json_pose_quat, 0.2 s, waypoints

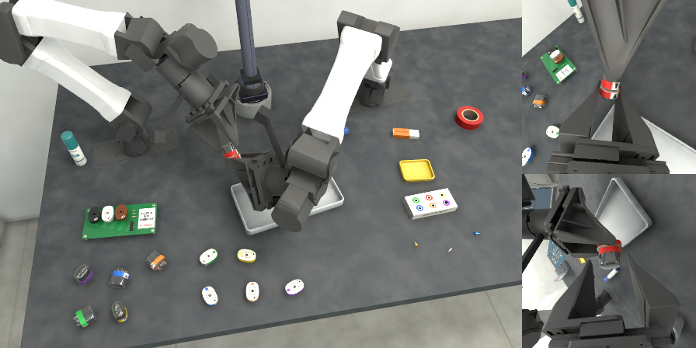R 230 -109 143, 44 54 -72, -38 -61 -69, 50. L 252 -99 120, -57 -64 -52, -51 77 -39, 23. Camera 788 -183 820, -56 15 -81, 26 97 -1
{"right": {"position": [0.230, -0.109, 0.143], "rotation": [0.346, -0.887, 0.270, -0.145], "gripper": 0.050}, "left": {"position": [0.252, -0.099, 0.120], "rotation": [0.387, 0.159, -0.857, 0.300], "gripper": 0.023}}

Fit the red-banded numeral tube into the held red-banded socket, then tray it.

{"right": {"position": [0.233, -0.111, 0.144], "rotation": [0.347, -0.884, 0.275, -0.153]}, "left": {"position": [0.253, -0.100, 0.119], "rotation": [0.393, 0.180, -0.853, 0.292], "gripper": 0.013}}
